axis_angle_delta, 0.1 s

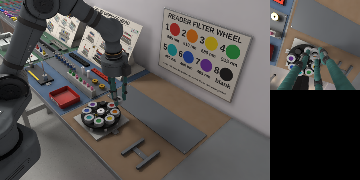R 483 -173 92, 5 -4 -100, 71 -70 7, 36. Base. Camera -197 -570 705, 73 35 -59, 44 -90 3

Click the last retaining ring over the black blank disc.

position: -0.4 4.5 -0.5; rotation: 0.50 0.31 0.81 0.9; gripper: 2.9
